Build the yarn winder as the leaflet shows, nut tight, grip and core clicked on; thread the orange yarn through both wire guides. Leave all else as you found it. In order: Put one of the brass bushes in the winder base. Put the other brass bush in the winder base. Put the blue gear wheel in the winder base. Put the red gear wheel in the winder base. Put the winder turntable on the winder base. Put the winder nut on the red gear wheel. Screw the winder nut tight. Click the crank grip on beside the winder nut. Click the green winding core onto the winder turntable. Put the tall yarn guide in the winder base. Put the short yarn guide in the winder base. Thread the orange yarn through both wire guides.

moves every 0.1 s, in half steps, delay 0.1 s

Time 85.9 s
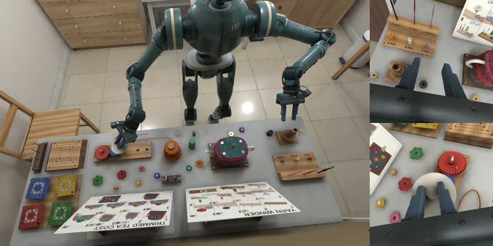C564 R409734331443568455438500579023e426710428 L618709355507571430400500491040e667673447

R500510500
R500512500
R500510500
R500510500
R500512500
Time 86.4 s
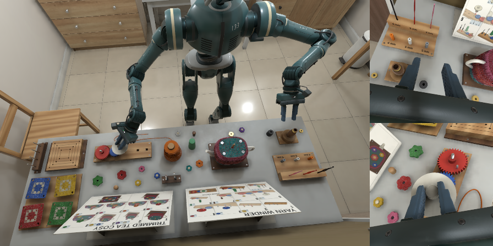C564 R409737331443568455438500578023e426710429 L618709355507571430400500491040e667673447

R500512500
R500510500
R500510500e508508502
R500510500
R500508500
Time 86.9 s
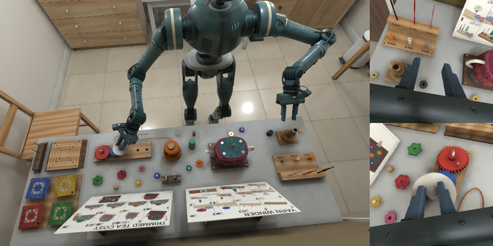C564 R409740331443568455438500578023e427712430 L618709355507571430400500491040e667673447

R500506500500492500500
R502506500500480500500
R500504500500470500500
R500502498500468500500
R502500498500468500500
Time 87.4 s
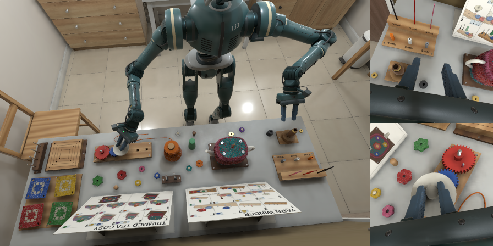C564 R409741331453568444424500565023e422709435 L618709355507571430400500491040e667673447

R502500498500468500500
R502500498500468500500
R500500498500468500500
R500500500500470500500
R500500500498470500500
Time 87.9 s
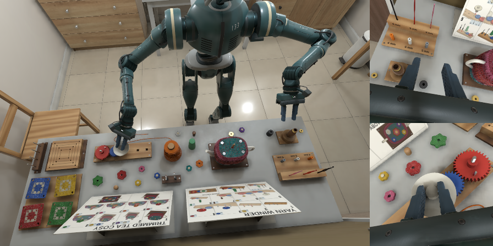C564 R410742331471568433408500539023e414700442 L618709355507571430400500491040e667673447

R502504498498478500500
R500506500500490500500
R500510500
R500512500e508512500
R500512500
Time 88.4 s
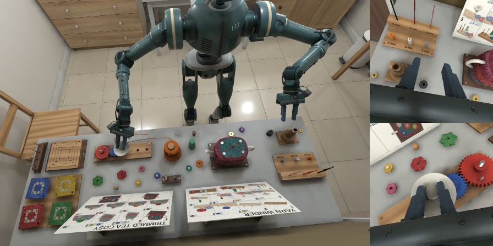C564 R410744331479568430405501530023e413698443 L618709355507571430400500491040e667672447

R500508500
hold
hold
R500504500
R500500500500500500513
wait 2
